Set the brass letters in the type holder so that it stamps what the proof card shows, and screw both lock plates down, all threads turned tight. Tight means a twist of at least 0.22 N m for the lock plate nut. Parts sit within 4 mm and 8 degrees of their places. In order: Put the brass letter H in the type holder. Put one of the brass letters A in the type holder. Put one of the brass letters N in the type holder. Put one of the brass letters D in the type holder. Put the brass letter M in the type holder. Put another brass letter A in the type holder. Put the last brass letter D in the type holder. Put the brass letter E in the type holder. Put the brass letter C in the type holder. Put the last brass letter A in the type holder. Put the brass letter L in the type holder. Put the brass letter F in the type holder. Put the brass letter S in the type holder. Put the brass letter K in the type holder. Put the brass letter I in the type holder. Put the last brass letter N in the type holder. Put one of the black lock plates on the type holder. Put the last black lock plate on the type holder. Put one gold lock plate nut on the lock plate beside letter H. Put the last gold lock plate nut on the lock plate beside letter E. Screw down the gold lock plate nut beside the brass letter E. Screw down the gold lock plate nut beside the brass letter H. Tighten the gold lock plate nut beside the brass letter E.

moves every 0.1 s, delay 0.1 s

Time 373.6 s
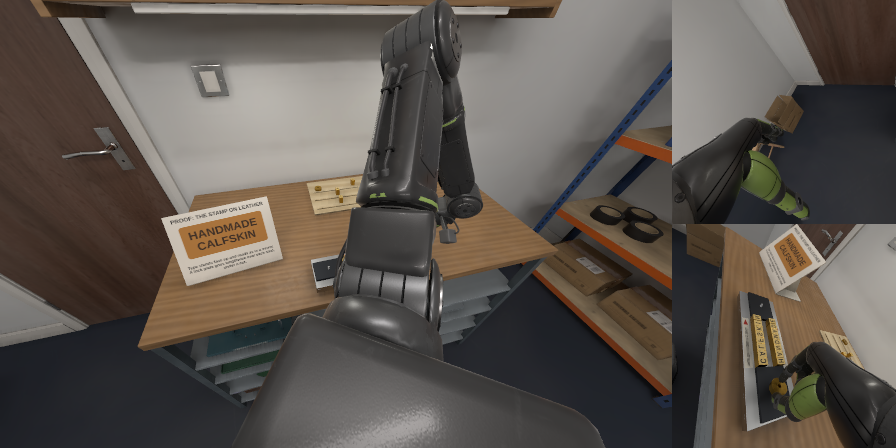C542 R545623353500600500408500538008t515531624i516563625m507544564r490542557l478541552e531512345 L393551176501600500593499464096t515512623i521394624m504394625r487393622l472396602e435551112 E430542

hold
R500500500
hold
hold
hold
R500498500501500502500
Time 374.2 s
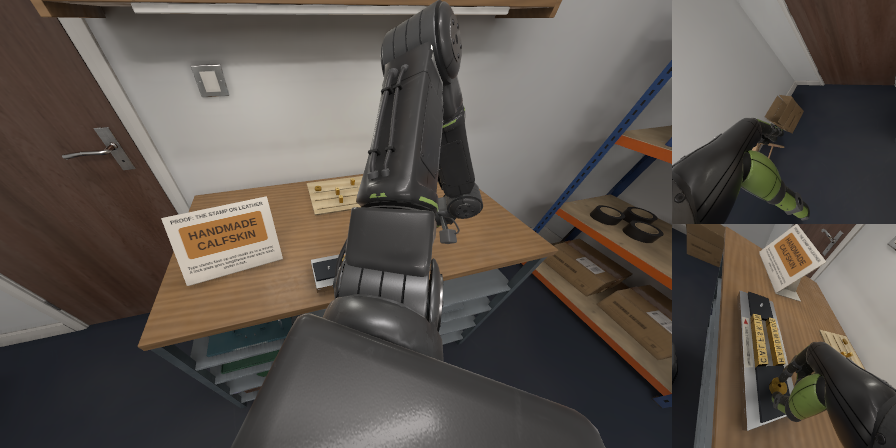C542 R545623353500600500408500538007t516532624i516563626m507544564r490542557l478541552e531512345 L393551176501600500593499464096t515512623i521394624m504394625r487393622l472396602e435551112 E430542

R502498500503500504500
R502499500503500504500
R501502500
R500503501
R500503500
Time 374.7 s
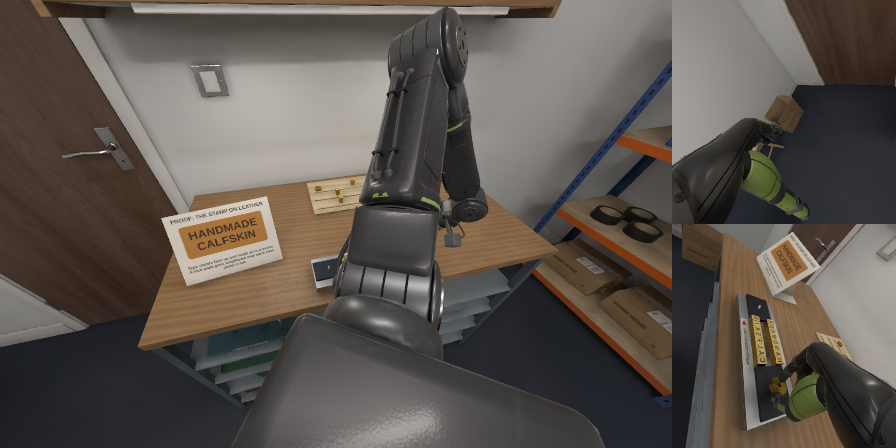C542 R546623353495600503408494538007t516532624i516563626m507544564r490542557l478541552e534514345 L393551176501600500593499464096t515512623i521394624m504394625r487393622l472396602e435551112 E430542

R499499500
hold
hold
hold
hold
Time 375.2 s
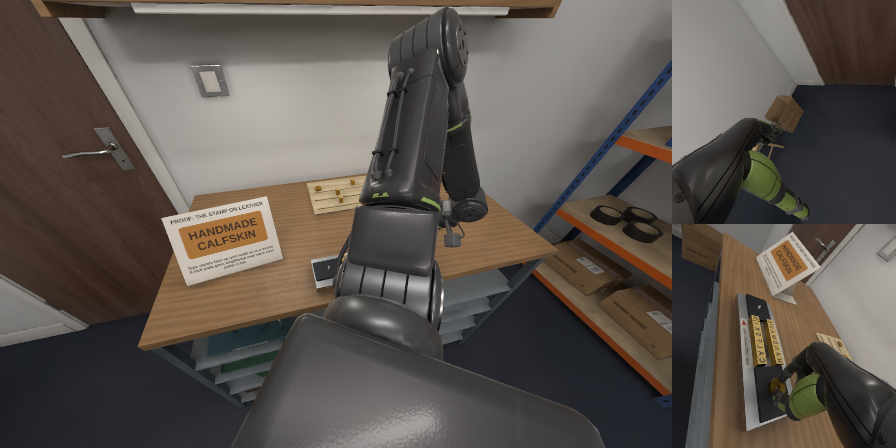C542 R546623353495600503408494538003t516535623i516562625m507544564r490542557l478541552e534514345 L393551176501600500593499464096t515512623i521394624m504394625r487393622l472396602e436551112 E430542

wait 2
R500499501
R499498502501499500500
R499500502i501494498
R499502501t499501500i500495499r500500501
R499499500i500496499m500500501
Rr500500501l501500501
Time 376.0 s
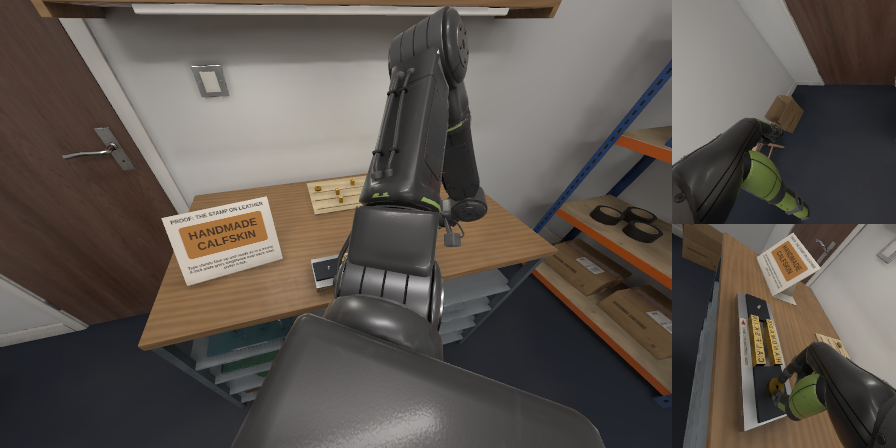C542 R546623354495600504407494537003t516534623i516561625m507544564r490542557l478541552e534514345 L393551176501600500593499464096t515512623i521394624m504394625r487393622l472396602e435551112 E430542

hold
R500500500
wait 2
Rt500499500i500498499
Rm500500502r500499501
Rl500499501
R500501500r500500502
hold
Rm500500501
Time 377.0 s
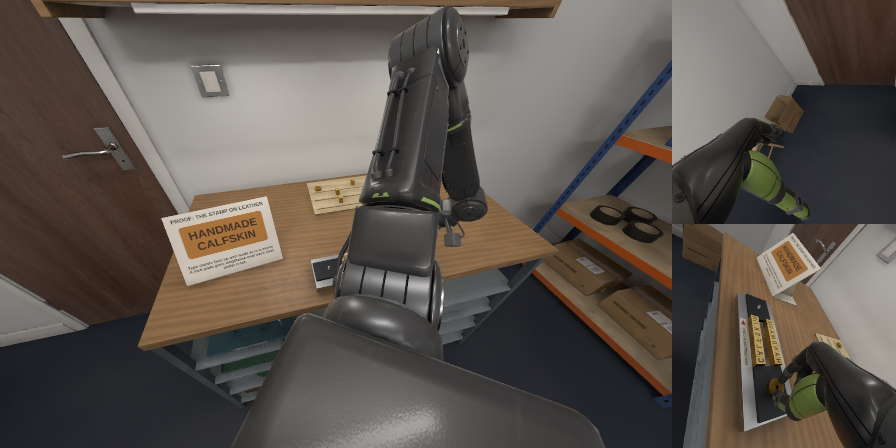C542 R546623354495600504407494537003t515535623i516561625m507544567r490542560l478540554e534514345 L393551176501600500593499464096t515512623i521394624m504394625r487393622l472396602e436551112 E430542

Rt500500501
R499500500i501496499
R500499500t500501500r500500499
Rt500502500i501495499m500500499
R500499499t500502499m500500498r499500498l500501499
R498498499t500502499i500496499
R497499500t500502499m500501498l500501499
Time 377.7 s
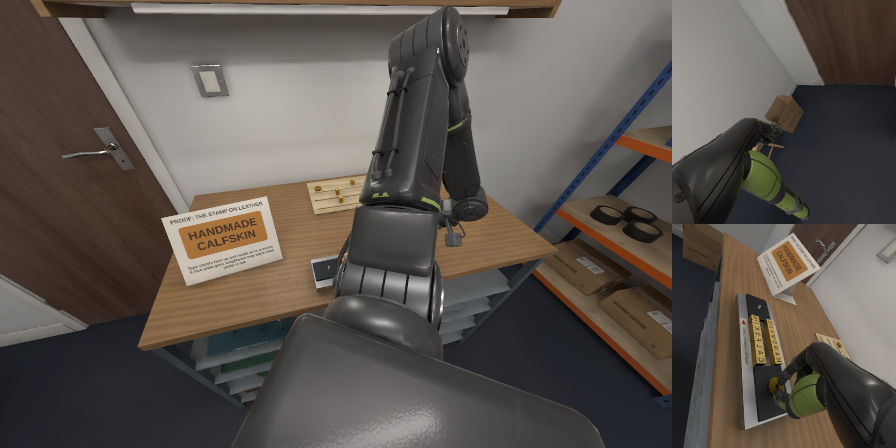C542 R546622353495600504407494537000t515536623i517556624m507544566r490542559l478541553e534513345 L393551176501600500593499464096t515512623i521394624m504394625r487393622l472396602e435551112 E430542

R497500501
R499499500i500499500r500501499l501500499
Rt500502500
hold
Rt500501500i500499500
Rt500501500
Rt500501500i500499500
Rt500501500i500499500
Rt499500502i499501502m499499510r500498509l500498508
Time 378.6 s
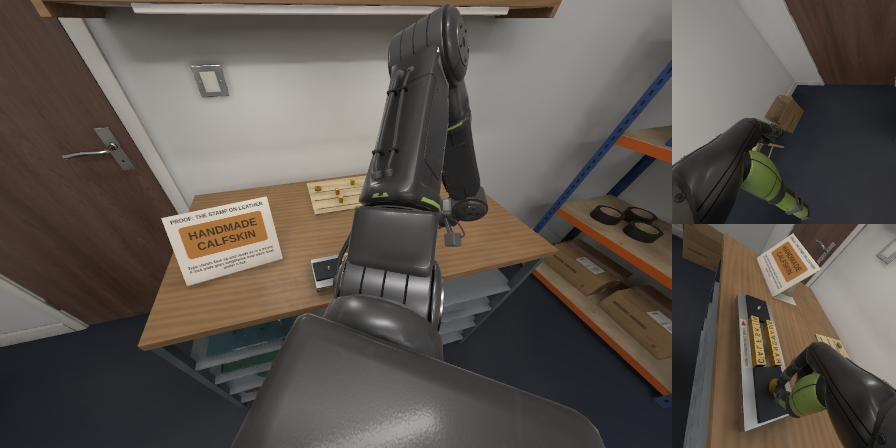C542 R545622353495600504407494537000t516539623i517553624m507545565r490543557l479541552e534513345 L393551176501600500593499464096t515512623i521394624m504394625r487393622l472396602e435551112 E430542

hold
Rt499501501i500499501l500499506
Rt499499501
R499498504500502500500t500482500i499516500
R499494509500505500500t500477500i499518500
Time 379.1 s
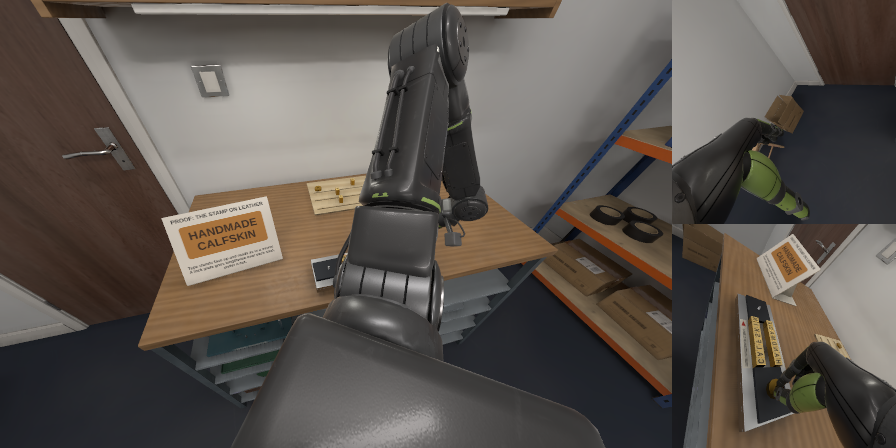C542 R545622354495600504408494538000t515539624i516554626m506544574r490541566l478539560e534513345 L393551176501600500593499464096t515512623i521394624m504394625r487393622l472396602e435551112 E430542

R498492522500512499500t500482499
R496493537499521499500t500495500
R495495548499527499500t500502500
R495498554499530499500
R495499556500532500500
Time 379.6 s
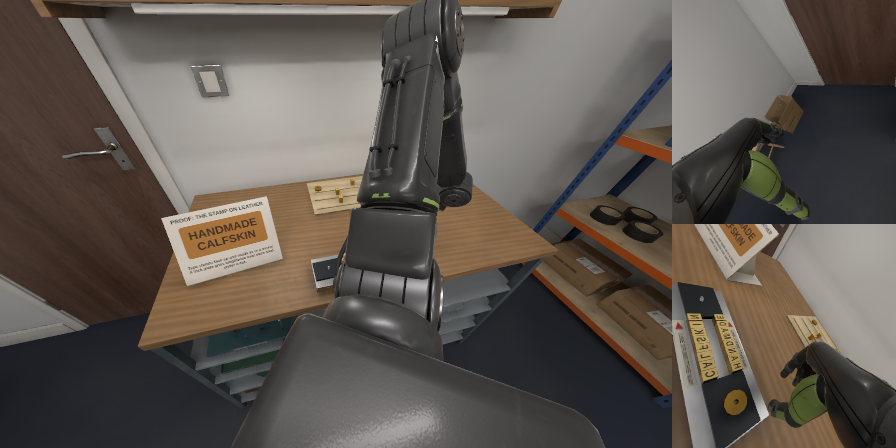C542 R544619372498600504426496567022t515521624i515571626m506544575r490541566l478539560e531510343 L393551176501600500593499464096t515512623i521394624m504394625r487393622l472396602e435551112 E430542

R494500556500533500500
R495500557499533499500e486503505
R495500557499533499500
R494501557499533499500
R495501557499533500500
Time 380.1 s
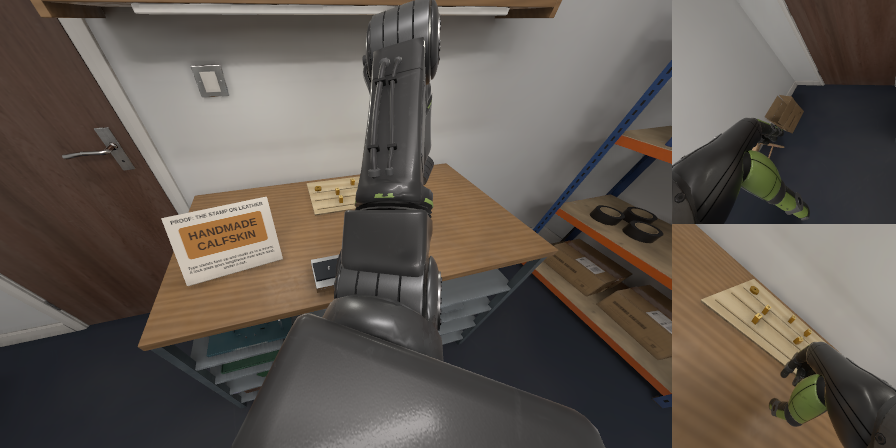C542 R542620402501600502478498598021t515522624i515572626m506544575r490541566l478539560e525511345 L393551176501600500593499464096t515512623i521394624m504394625r487393622l472396602e436551111 E430542

R495501558500533500500
R495501559500533500500
R496500556500531500500
R497499551500529500500
R498499538499523499500
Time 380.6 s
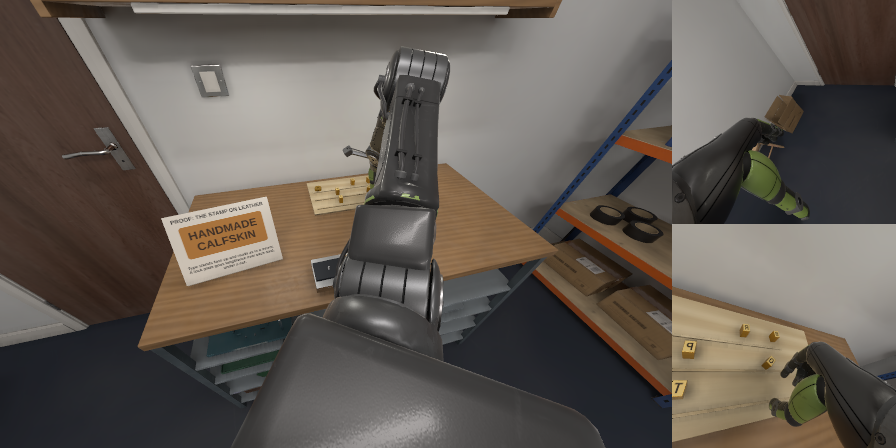C542 R540621433501600500537500593021t515522624i515572626m506544575r490541566l478539560e532522351 L393551176501600500593499464096t515512623i521394624m504394625r487393622l472396602e435551111 E430542

R499500524500515499500
R500499512501507500500
hold
R500498500500501500500
hold
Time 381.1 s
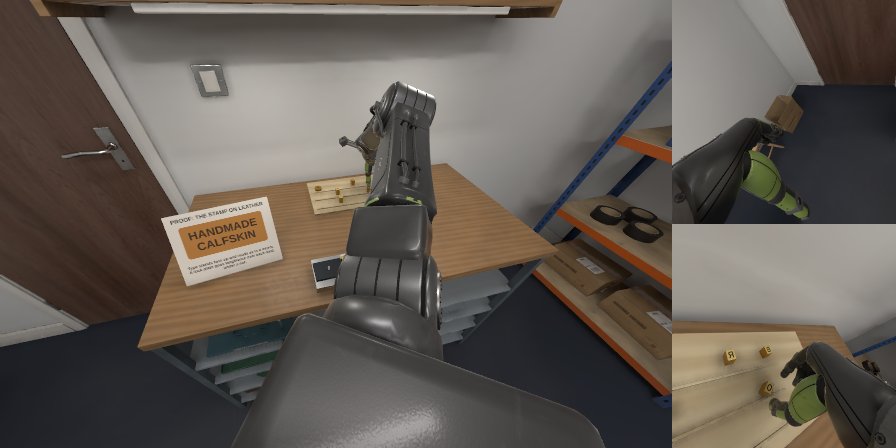C542 R540621442501600499555500584021t515522624i515572626m506544575r490541566l478539560e532535356 L393551176501600500593499464096t515512623i521394624m504394625r487393622l472396602e436551111 E430542

hold
R499502500500499500500t500502500i500497500
R498505501501498500500t500505500i500495500
R496508501501497500500
R495510501500496500500i500496499r500500499
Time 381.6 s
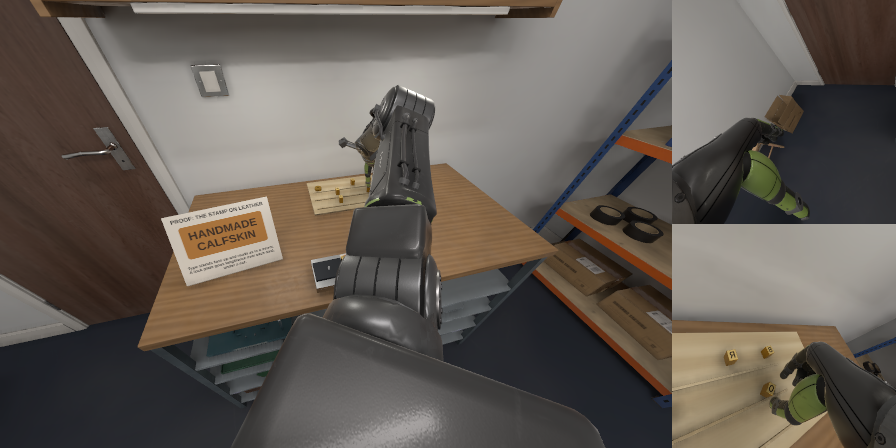C542 R539623443501600500554500584016t515525624i516568626m506544574r490541566l478539560e533536356 L393551176501600500593499464096t515512623i521394624m504394625r487393622l472396602e436551111 E430542

R497510501t501510498i501488497m500500497r500500498l501500498
R499509500t500503499i500496499m500500499r500499500l501500500
R500506499t500507498i500493498m500500498r500500498l500500498
R499503499t499496501i499506501m500500502r500500501l500500501
R499501499t499495502i499507502
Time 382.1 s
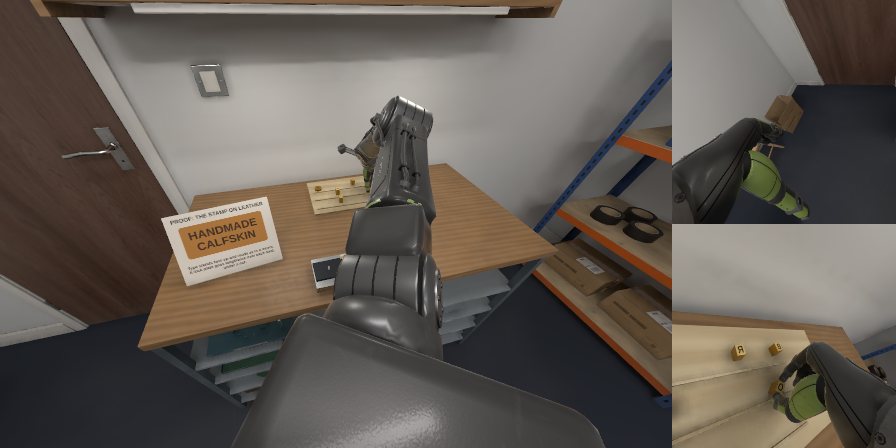C542 R538628444501600500551500586007t516531623i516561624m506544572r490540565l479539558e533541357 L393551176501600500593499464096t515512623i521394624m504394625r487393622l472396602e436551111 E430542

Rt499494502i499507502
Rt500498500i500502500
Rt500501500i500499500
hold
Ri500499500
hold
R500497499
hold
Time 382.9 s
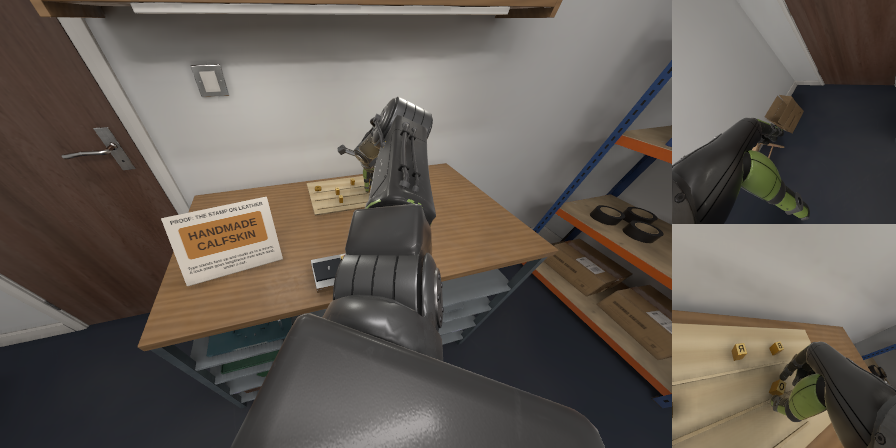C542 R538629444501600499551500586013t515527625i515566626m506544574r490540566l479539560e533541357 L393551176501600500593499464096t515512623i521394624m504394625r487393622l472396602e436551111 E430542

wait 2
R499500499t500506500i500495500
hold
Rt500507500i500495500
Ri500496500
Rt501505498i501495498m500500499l500500499
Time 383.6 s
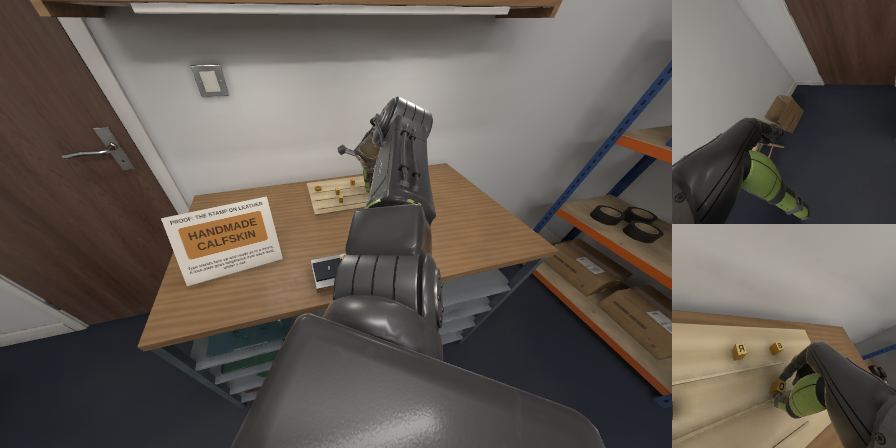C542 R538629444501600499551500586006t515532625i515562626m506544574r490540566l479539560e533541357 L393551176501600500593499464096t515512623i521394624m504394625r487393622l472396602e436551111 E430542

R500497499t501509497i501491497m500500497r500500497l500500498
R500492499t501512496i502488496l501500497
R498485499501499500500m500500497r500500497
R494476499501493500500t501512496m500500497r500500497l501501497
R489471500501485499500m500500497
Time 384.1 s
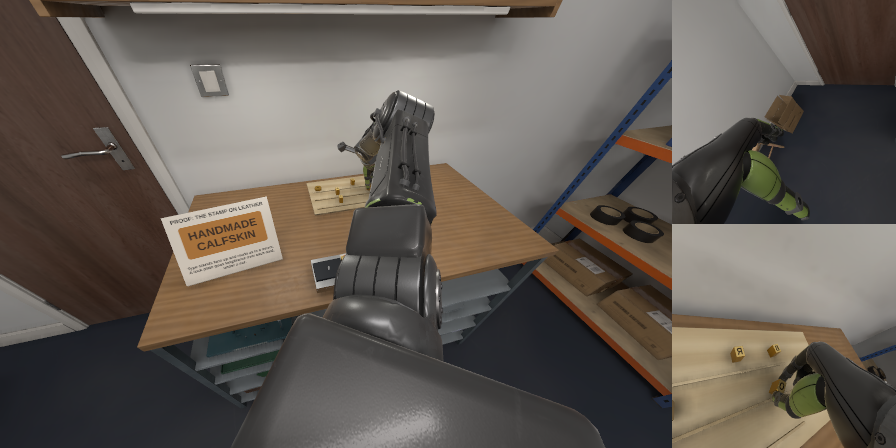C542 R538625443501600500549500587005t515533625i516561625m506544571r490540563l479539557e533538356 L393551176501600500593499464096t515512623i521394624m504394625r487393622l472396602e436551111 E430542

R484482500501476499500m500500497r500500497l500500498
R481498499501472499500m500500497r500501497l500500498
R486513499501481500500
R494518500501492500500m500500497r500501497l500501498
R499516500
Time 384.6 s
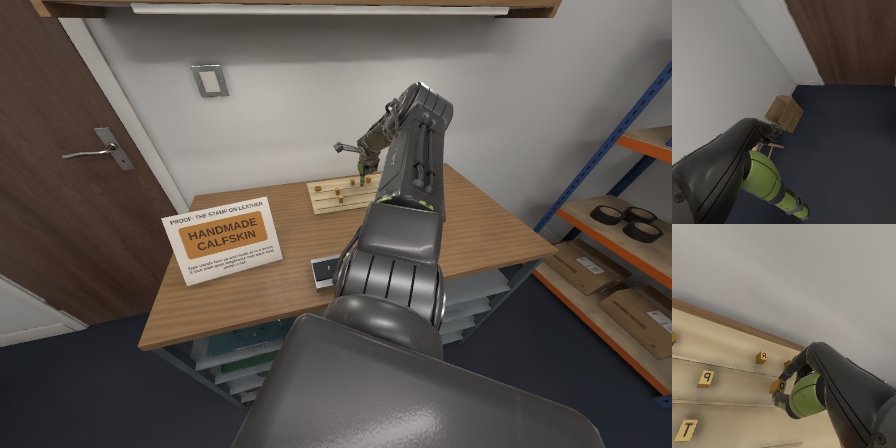C542 R530622444501600502515498599005t515533624i516561625m506544567r490541559l479540553e539535354 L393551176501600500593499464096t515512623i521394624m504394625r487393622l472396602e435551111 E430542

R499509500m500500497r500501498l500501498
R499503499
hold
hold
hold
hold
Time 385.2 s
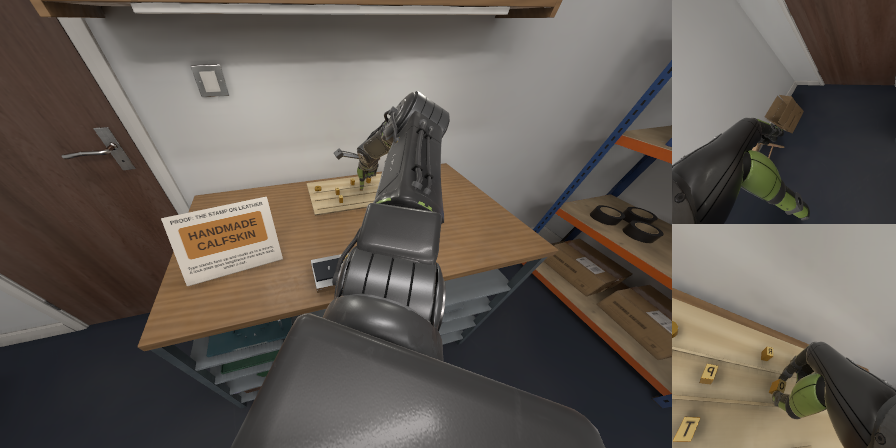C542 R530626444501600502514498599005t515533624i516561625m506544563r490542556l478541551e539539355 L393551176501600500593499464096t515512623i521394624m504394625r487393622l472396602e436551111 E430542

R499501499
R499503499
R500504499
R500503499
R500501499
R500500499
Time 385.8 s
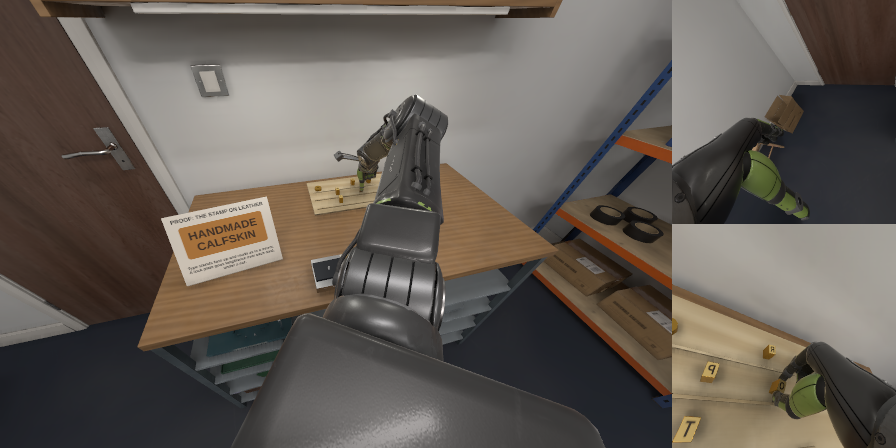C542 R530629444501600502514498599005t515533624i516561625m506544563r490542556l478541551e539540355 L393551176501600500593499464096t515512623i521394624m504394625r487393622l472396602e436551111 E430542

hold
hold
hold
hold
R499500500
hold
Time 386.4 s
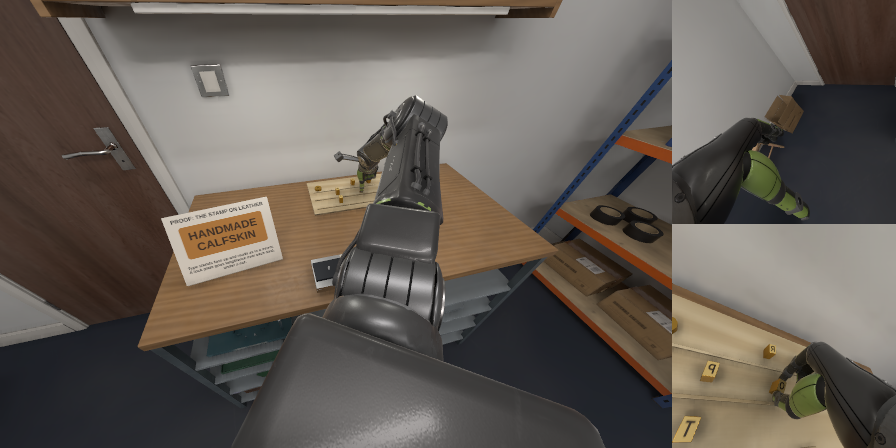C542 R530629444501600502514498599005t515533624i516561625m506544563r490542556l478541551e539541355 L393551176501600500593499464096t515512623i521394624m504394625r487393622l472396602e436551111 E430542

R500499499
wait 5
Rt502511497m500501499r500501499
Rt501505499i501495499
Rt500499500i500501500m500499500r500499500
Rt500498500i500502500m500499501r500499501
R499498499t500496500i500504500
R499492499t500490500i499509500m500500502r500499502l500499501
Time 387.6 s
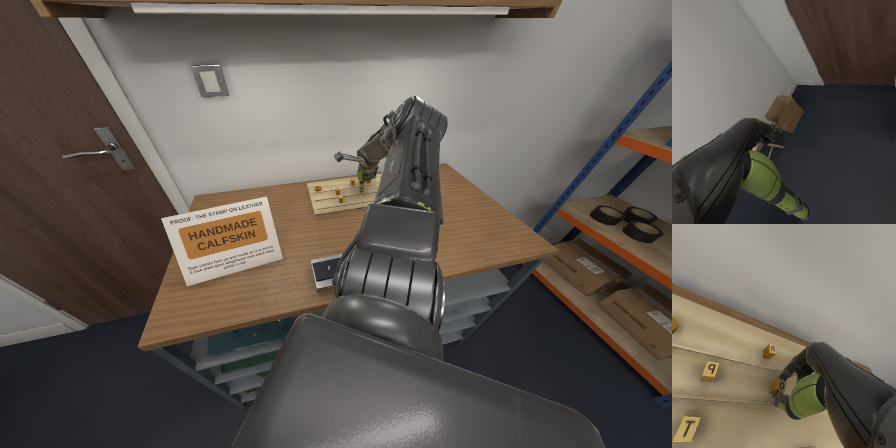C542 R530629444501600502514498599007t515532624i516563626m506544563r490542556l478541551e539541355 L393551176501600500593499464096t515512623i521394624m504394625r487393622l472396602e436551111 E430542

R498485500m500498504r500500504l500499503
R491477500500496500500t500494500m500499507r500499503
R480474500500492500500i500501500m500499507r500499506l501499506
R464480503500486500500m500501506l501499504
R450490504499480500500m500500502r500500504l500500503
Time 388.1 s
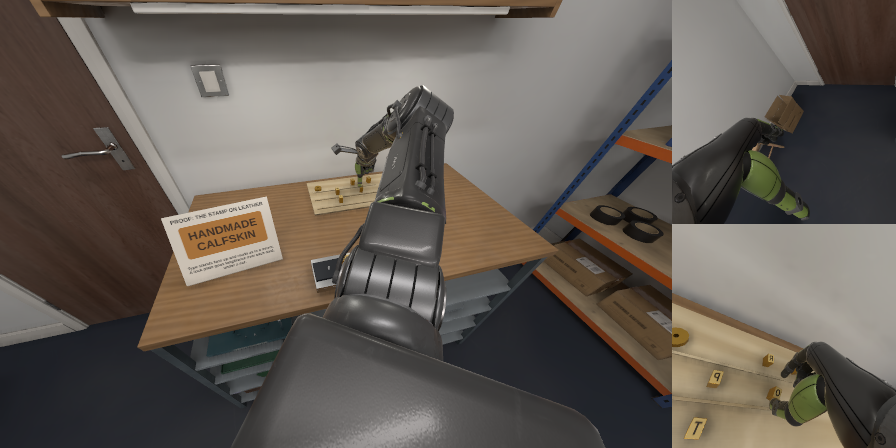C542 R526621444501600502508498600020t515522624i515572626m506543570r490540561l478540555e540536354 L393551176501600500593499464096t515512623i521394624m504394625r487393622l472396602e436551111 E430542

R443496504499478500500m500501502l500500502
R444498504499478500500r500500502e499547508
R452500504499480500500
R460500504500484501500
R466502503500487501500
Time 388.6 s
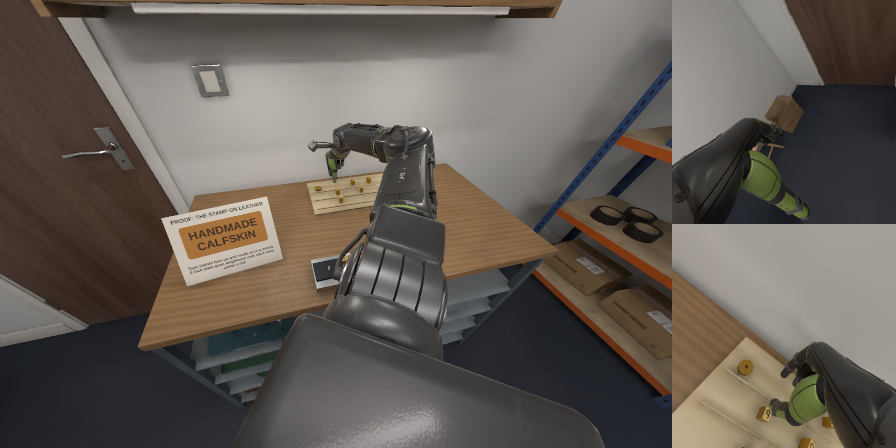C542 R498618447501600500469500595021t515522624i515572626m507543574r490540566l478539559e539557357 L393551176501600500593499464096t515512623i521394624m504394625r487393622l472396602e436551111 E430542

R471507502500489500500
R479512501501492499500
R489511500501496500500
R497507499
R501503499
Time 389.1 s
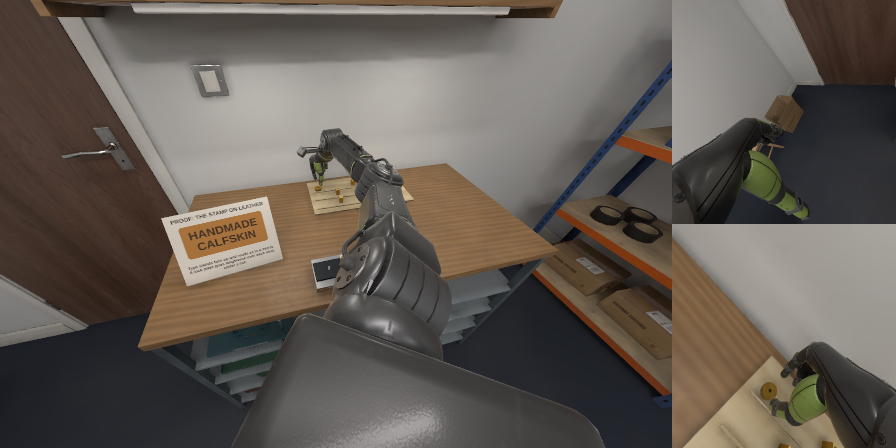C542 R486624448501600500453501588021t515522624i515572626m507543574r490540566l478539559e527574358 L393551176501600500593499464096t515512623i521394624m504394625r487393622l472396602e436551111 E430542

R500500499
hold
hold
hold
hold
hold
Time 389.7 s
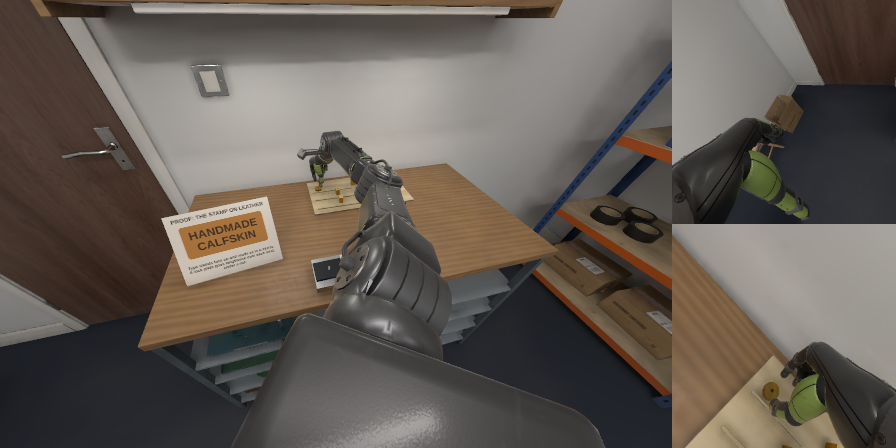C542 R485625448501600500453500588021t515522624i515572626m507543574r490540566l478539559e527574358 L393551176501600500593499464096t515512623i521394624m504394625r487393622l472396602e436551111 E430542

R500497499
hold
hold
hold
R500506499t500499500i500501500
R500512499
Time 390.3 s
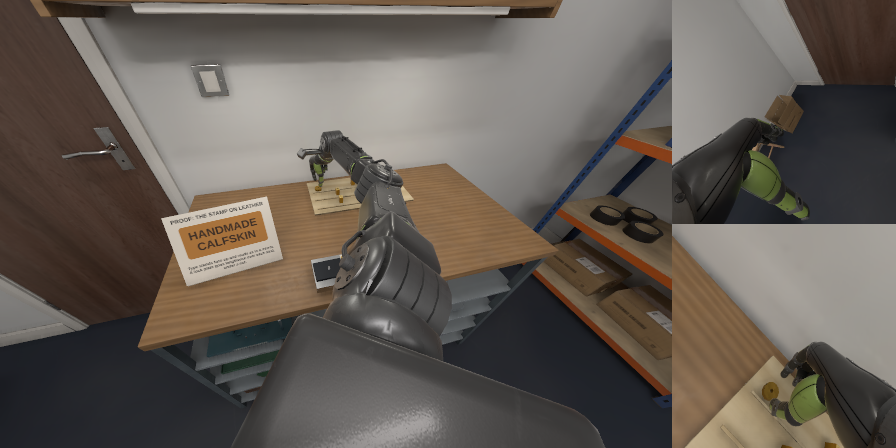C542 R485625448501600500453500588021t515522624i515572626m507543574r490540566l478539559e527574358 L393551176501600500593499464096t515512623i521394624m504394625r487393622l472396602e436551111 E430542

R500512499
R500509500
R499504502
R497500504
R497499505
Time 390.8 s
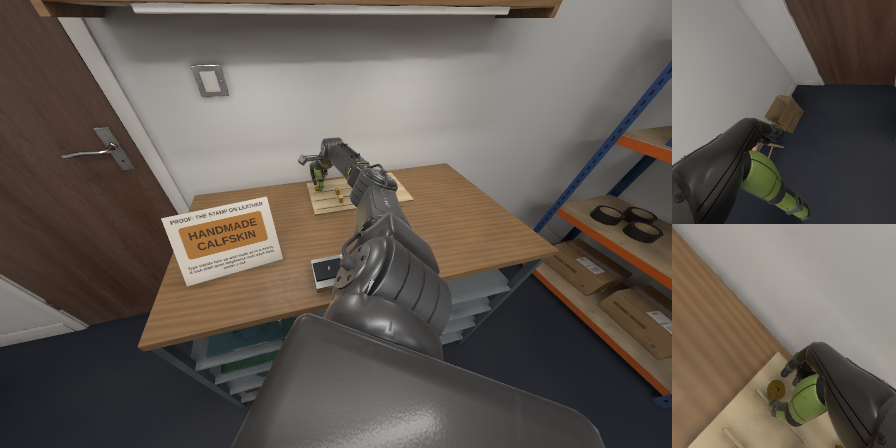C542 R485630449500600500453500588022t515521624i515573626m507544574r490540566l478539559e524577358 L393551176501600500593499464096t515512623i521394624m504394625r487393622l472396602e436551111 E430542

R496499506
R496498506
R496498505
R498499502500500499500t501500500
hold
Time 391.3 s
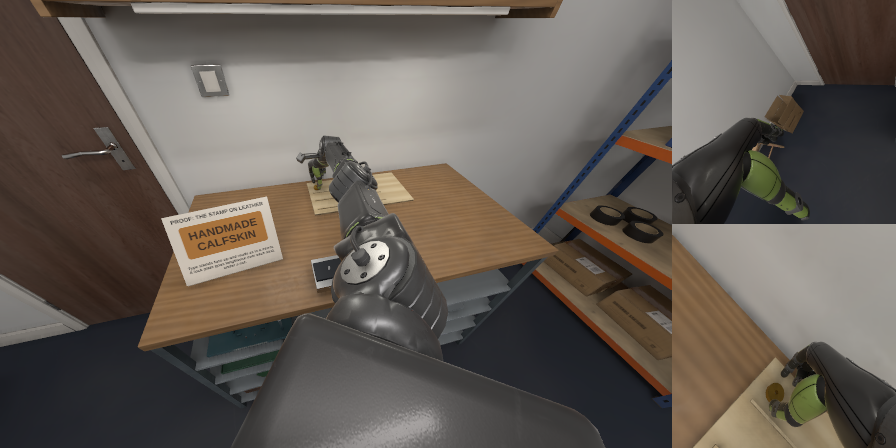C542 R483630452500600499453501588023t515521624i515573626m507544574r490540566l478539559e513574359 L393551176501600500593499464096t515512623i521394624m504394625r487393622l472396602e436551111 E430542

R502496498
R502494497
R502495497
hold
hold
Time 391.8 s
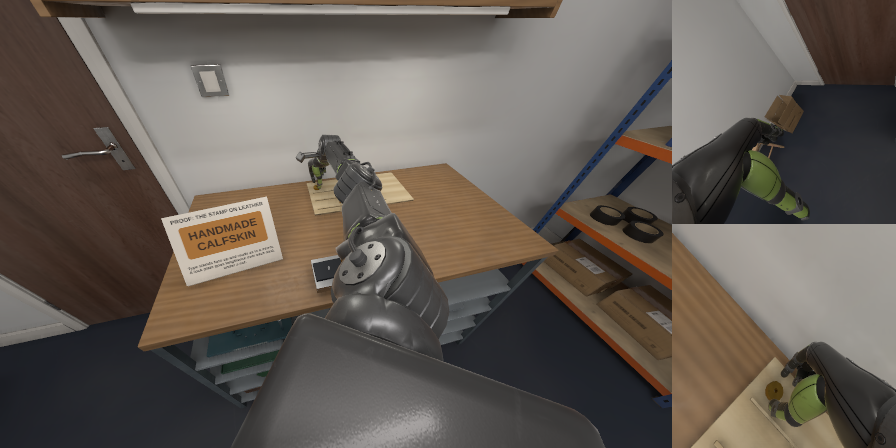C542 R484629451501600499453501588023t515521624i515573626m507544574r490540566l478539559e515575359 L393551176501600500593499464096t515512623i521394624m504394625r487393622l472396602e436551111 E430542

hold
R500499499
R500500498501500501500
R500503498
R501505499
R499504499
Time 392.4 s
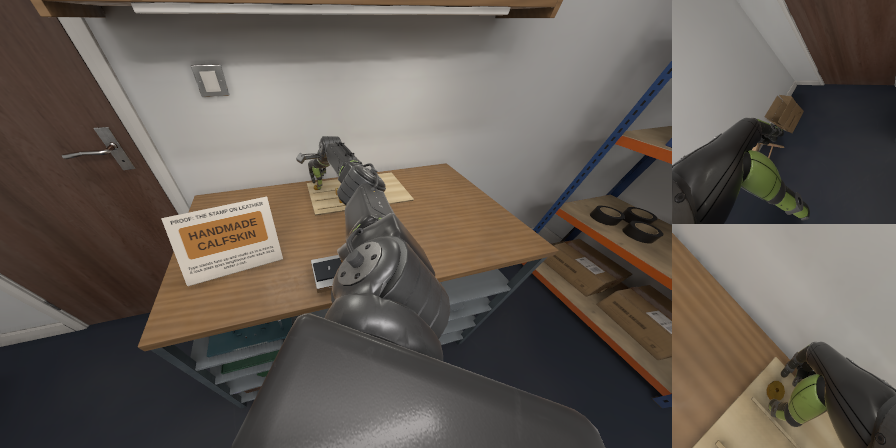C542 R484630451501600500453500588023t515521624i515573626m507544574r490540566l478539559e517576358 L393551176501600500593499464096t515512623i521394624m504394625r487393622l472396602e436551111 E430542

R499502499
R500500499
hold
hold
R500500499
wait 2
Rt500505500i500494500
R500500499501500500500
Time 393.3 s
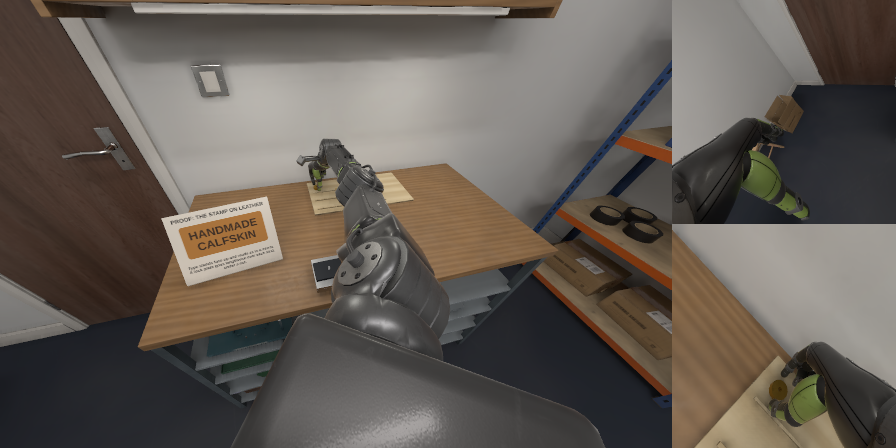C542 R484631451500600500453500588023t515521624i515573626m507544574r490540566l478539559e516576358 L393551176501600500593499464096t515512623i521394624m504394625r487393622l472396602e436551111 E430542

R501501499t500505500i500493500
R501501499t500505500i500493500
Rt499505500i500498500
R500501500t499503499i500495498
Rt500508498i501491497m500500498r500500498l501500499
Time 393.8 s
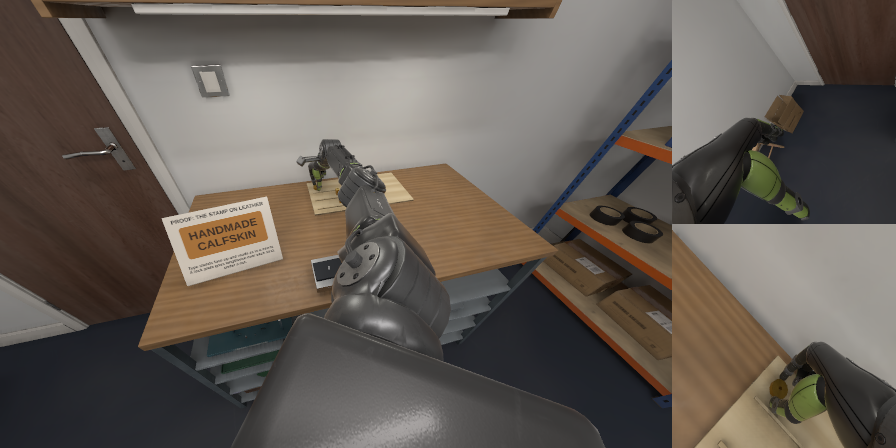C542 R484631451500600501453499588016t516525625i515567626m507544574r490540566l478539559e518577359 L393551176501600500593499464096t515512623i521394624m504394625r487393622l472396602e436551111 E430542

R500500500t500509497i501490497m500500497r500500497l501500497
Rm500500497
Rm500500497r500500497l501500497
Rt500508499i501493499m500500497r500500497
Rt500509498i501492498m500500497l500500498
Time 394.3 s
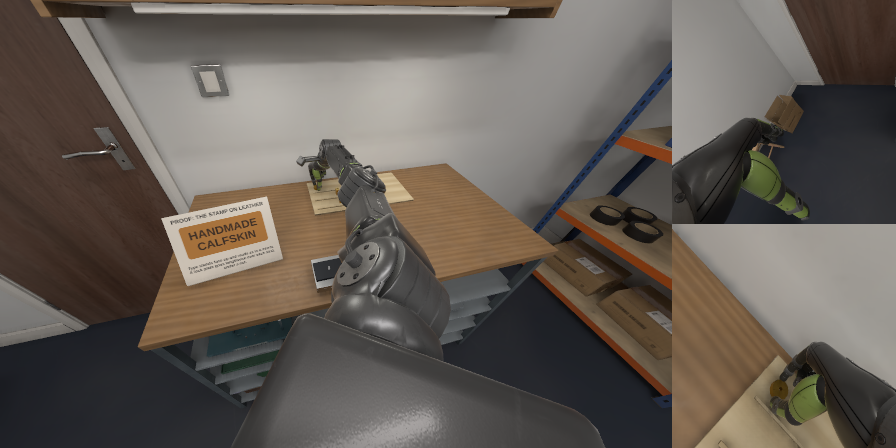C542 R484631451500600501453499588015t515525624i515565625m507544571r491540563l479539556e518577358 L393551176501600500593499464096t515512623i521394624m504394625r487393622l472396602e436551111 E430542

Rm500500497r500500497l500500498
Rt501510498m500500497l500500498
R501497500t501507499i501495499m500500497r499501498l500501498
R501496500t501506499i501496499l500501499
R500494499t500505499m499500500r499502500l500501500
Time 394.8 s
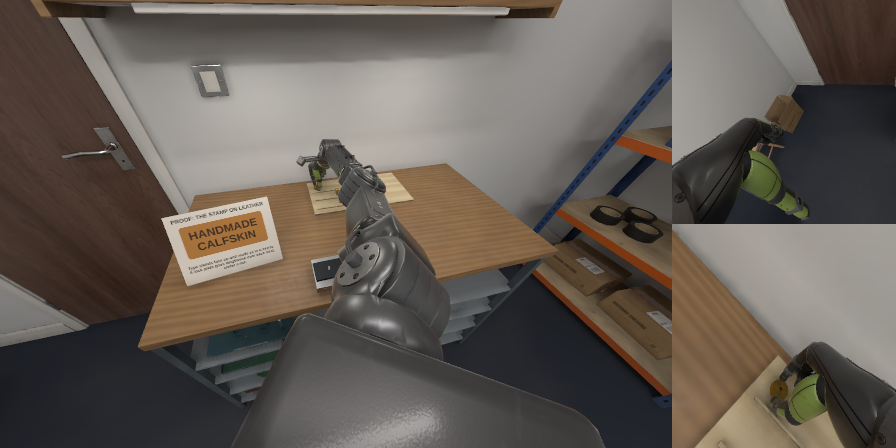C542 R484631451501600501453499588015t515525624i515565625m507544566r490540559l479540553e518577358 L393551176501600500593499464096t515512623i521394624m504394625r487393622l472396602e436551111 E430542

R499493499m500500502l500500501
R500494499m500500502r500501501
R500496499
R500497499
hold
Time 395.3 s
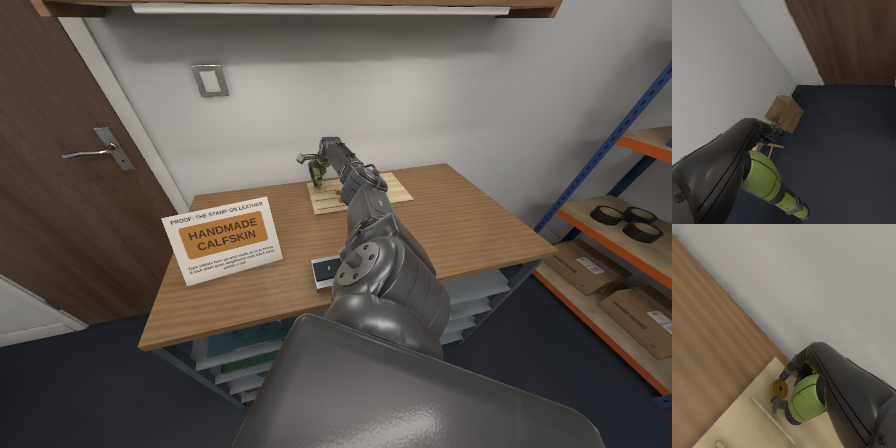C542 R484629451500600501453499588015t515525624i515566625m507544567r490542559l478540553e519576358 L393551176501600500593499464096t515512623i521394624m504394625r487393622l472396602e436551111 E430542

hold
R500494499t501505499i500495499m500500501l500500501
R500488499r500500501
R500481499
R500475499
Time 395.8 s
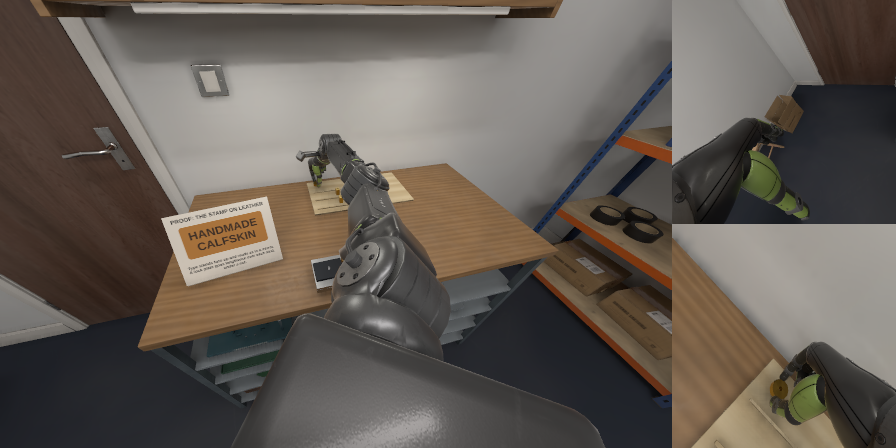C542 R484626451500600501453499588015t516525624i515566626m507544567r490542560l478540554e519575358 L393551176501600500593499464096t515512623i521394624m504394625r487393622l472396602e436551111 E430542

R500470499
R500469499
R501475499
R500483498
hold
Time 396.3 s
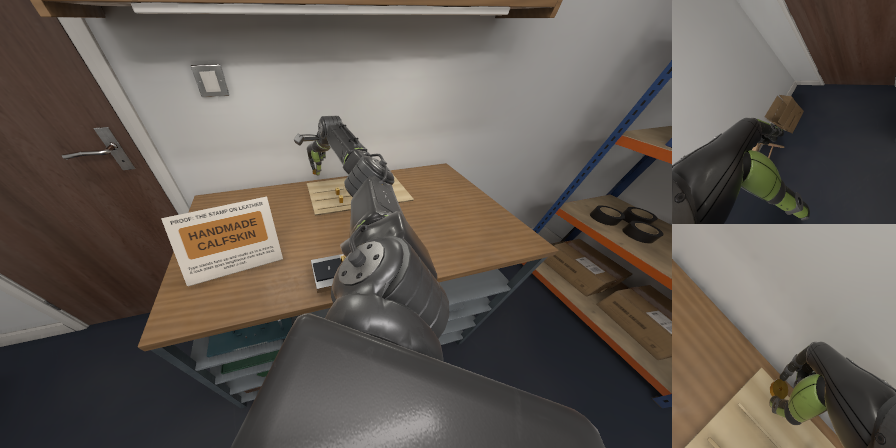C542 R484613451500600501453499588015t516525624i515566626m507544567r490542560l478540554e521571359 L393551176501600500593499464096t515512623i521394624m504394625r487393622l472396602e436551111 E430542

R500497499
R500498499
hold
R500498499
B500500494
B500500484
B500500472
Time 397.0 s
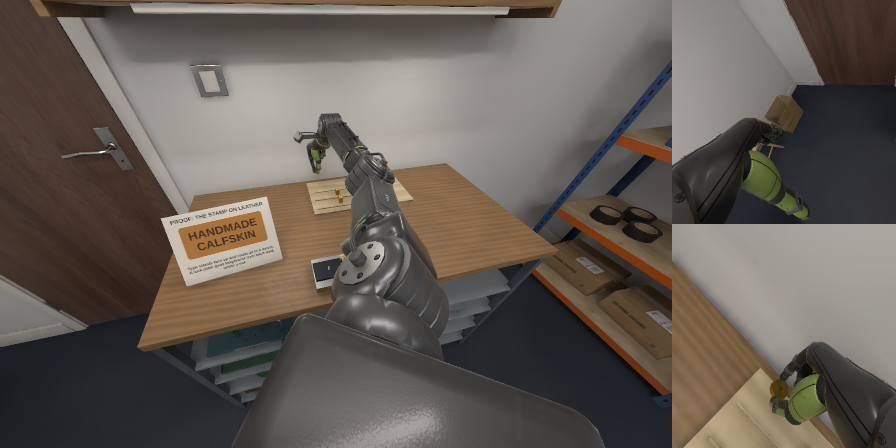C542 R484612451501600501453499588015t516525624i515566626m507544567r490542560l478540554e522570359 L393551176501600500593499464096t515512623i521394624m504394625r487393622l472396602e436551111 E430542

B500500461
B499501451
B499501443
B500501436
B500501430
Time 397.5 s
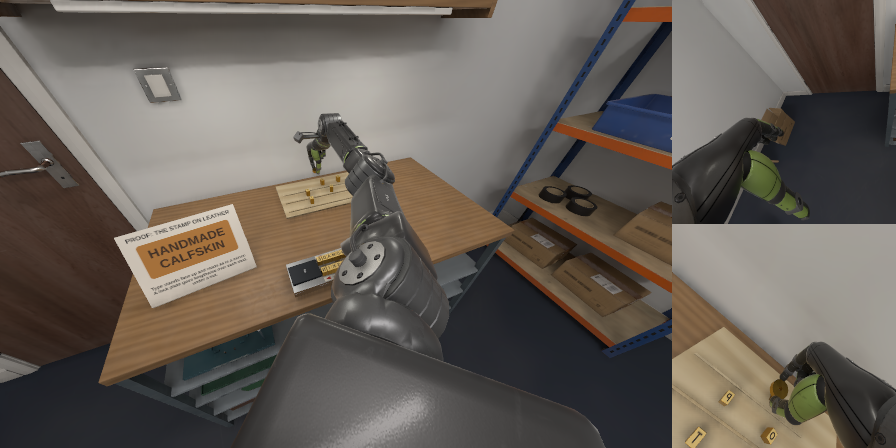C542 R484612451501600501453499588015t516525624i515566626m507544567r490542560l478540554e522570359 L393551176501600500593499464096t515512623i521394624m504394625r487393622l472396602e436551111 E430542

B499501425
B499500423
B499500423
B499501425
B500501428
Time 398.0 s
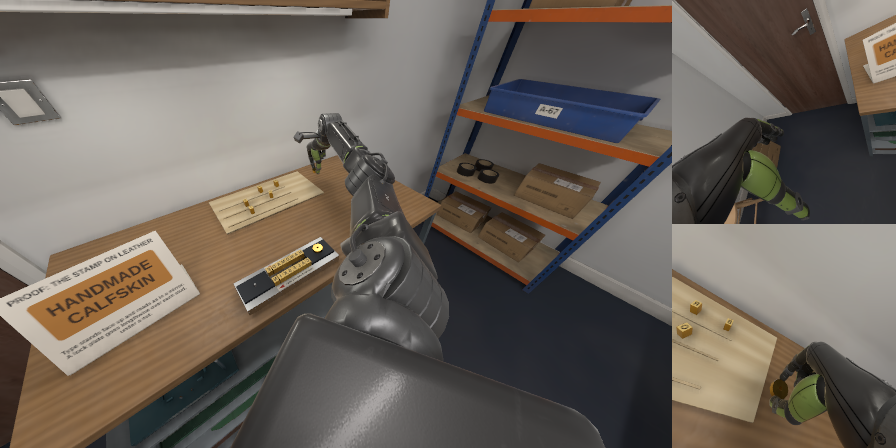C542 R484612451500600501453499588015t516525624i515566626m507544567r490542560l478540554e522570359 L393551176501600500593499464096t515512623i521394624m504394625r487393622l472396602e436551111 E430542

B500501431
B499501438
B499501446
B500500456
Rt499504499 B500500466
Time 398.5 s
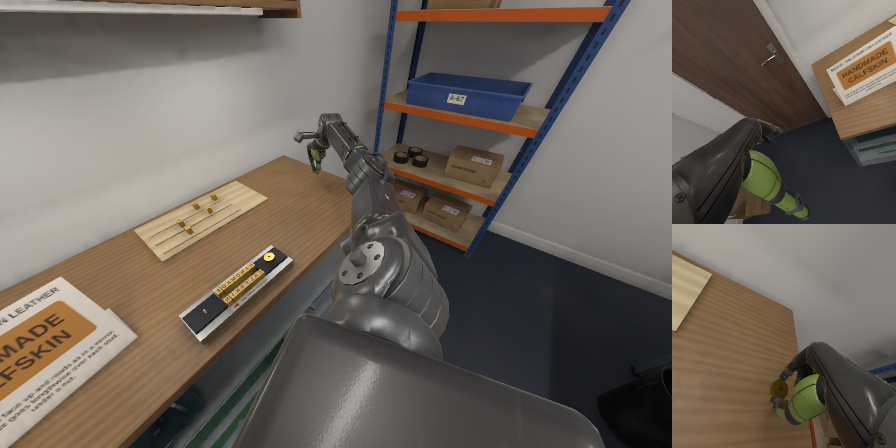C542 R484612451500600501453499588015t516525624i515566626m507544567r490542560l478540554e522570359 L393551176501600500593499464096t515512623i521394624m504394625r487393622l472396602e436551111 E430542

B500500477
B500500488
hold
hold
hold
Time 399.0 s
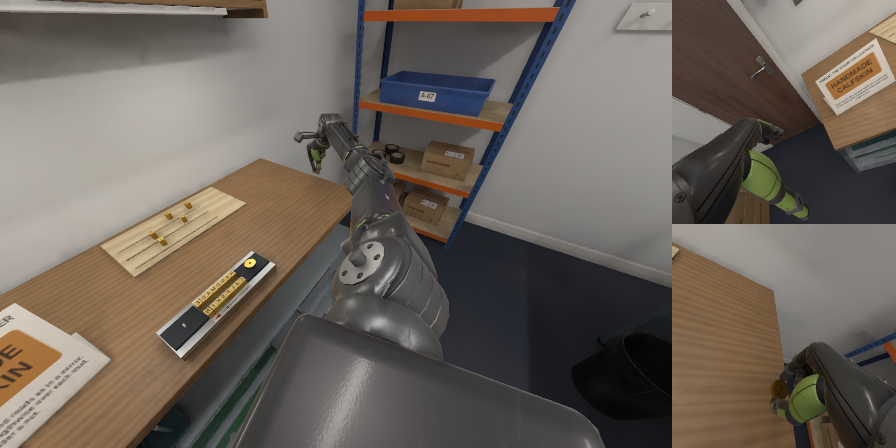C542 R484612451500600501453499588015t515525624i515566625m507544567r490542560l478540554e522570359 L393551176501600500593499464096t515512623i521394624m504394625r487393622l472396602e436551111 E430542

R500498498
R498497494500498500500
R495494487500495500500
R490493476501490500500t501505500e533489497
R486494465501485500500e542472496
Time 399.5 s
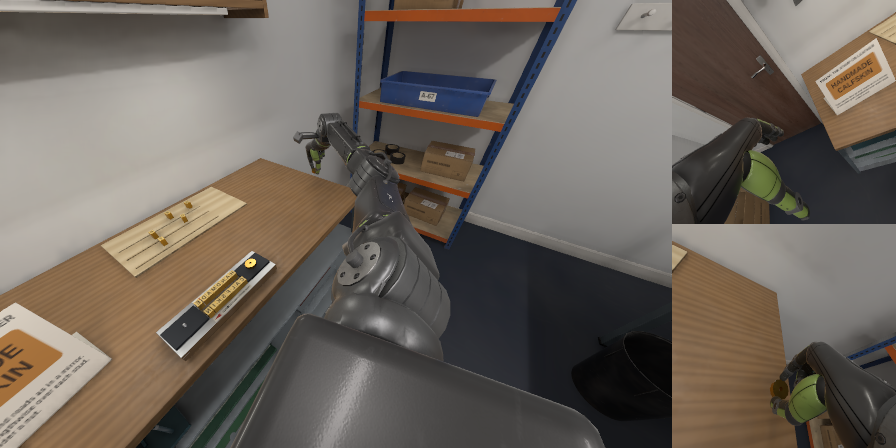C542 R483611448500600501450499587015t515525624i515566625m507544567r490542560l478540554e525570359 L393551176501600500593499464096t515512623i521394624m504394625r487393622l472396602e436551111 E430542

R482496456499482500500
R479497451499481501500t501506499i501494499
R478497450499480501500t501508498i501492498r500500499
R478498449499479501500m500500499l501500499
R477498448499478501500t501508498i501491498m500501498r500500498
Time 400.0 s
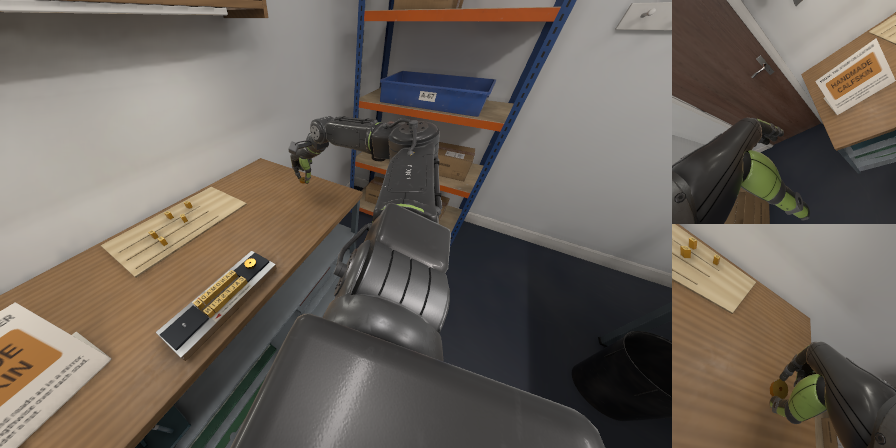C542 R472610426500600502425499566014t515525625i515566626m507544567r490542560l478540554e542549356 L393551176501600500593499464096t515512623i521394624m504394625r487393622l472396602e436551111 E430542

R477498446499477500500l500501498
R476498445500477500500m500500498r500501498
R476498445500477501500m500500499
R475498444499476501500
R475498444499476500500
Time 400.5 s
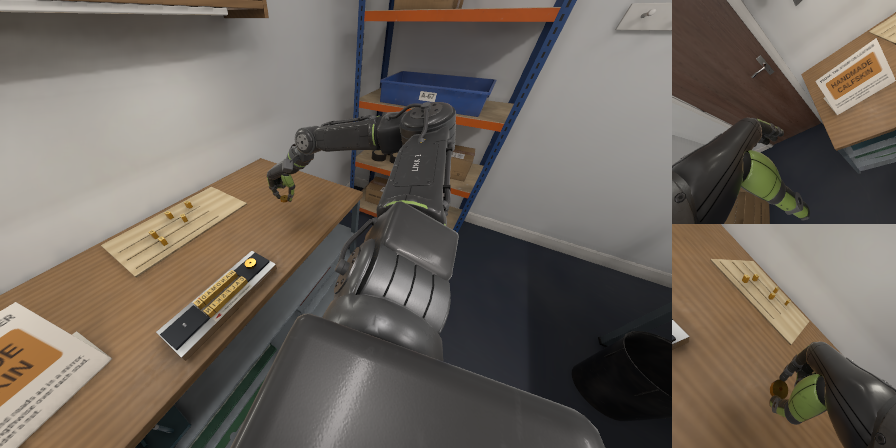C542 R460610397500600501404499529014t516525624i515565626m507544565r490542558l478541552e545542354 L393551176501600500593499464096t515512623i521394624m504394625r487393622l472396602e436551111 E430542

R475498444500476500500
R475498443500476501500
R475498443499476501500t500506499i501494499
R475499444499476500500t500507499m500500501r500499501l501500501
R475499445499477500500t500505499i501494499m500500502
